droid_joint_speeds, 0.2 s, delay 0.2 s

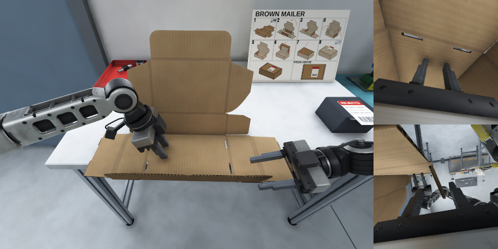R joints 72 79 -107 111 -14 50 -122, 321 -176 855, -1 96 -29, -99 -4 -10, 56. L joints 64 38 -74 106 79 -76 154, 417 70 818, 1 -34 -94, 100 1 1, 33. Torso joints 346. Base. Head 0 45. Camera 120 0 1221, 70 0 -71, 0 -100 0

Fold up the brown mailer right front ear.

[1.04, -0.42, -0.50, 0.11, -1.64, 0.06, 1.98, 0.00, 0.01, 0.00, 0.00, 0.00, 0.01, -0.01, 0.00, 0.70, -0.004, 0.000, 0.000, 0.00, 0.00, 0.00]
